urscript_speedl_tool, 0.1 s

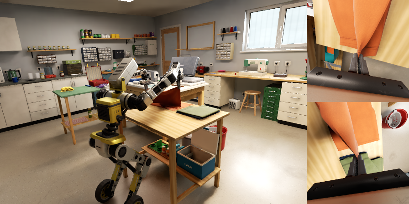R 223 338 1655, 12 99 10, 77 -16 62, 3. L -96 412 1962, 11 99 9, -77 14 -62, 4. Base. Camera 549, -1 27 96, 100 5 0

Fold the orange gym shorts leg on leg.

speedl(in_tool([0.000, -0.076, -0.102, 0.15, 0.00, 0.00]), a=5) # right
rq_move(255) # right
speedl(in_tool([-0.001, 0.051, -0.051, -0.10, 0.03, -0.01]), a=5) # left
rq_move(255) # left
set_base([0.000, 0.000, 0.00])
